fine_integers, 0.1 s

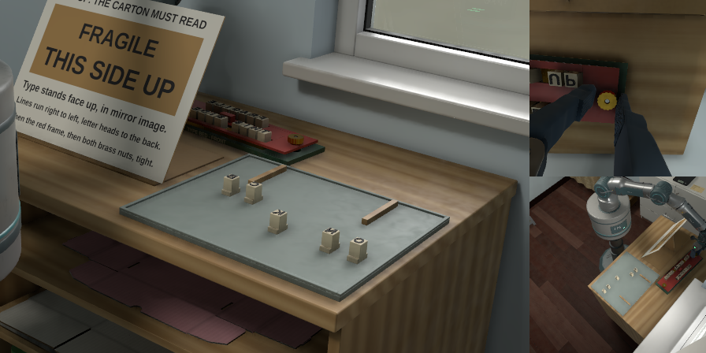R 644 393 42, 1 1 -100, -4 100 0, 36. Base. Camera -241 -1151 576, 56 74 -37, 81 -58 6
64440,39266,4155,-632,31331,81,3579,0,0,0

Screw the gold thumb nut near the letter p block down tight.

63558,38981,3884,-8864,30107,-33,3579,-5,2,0
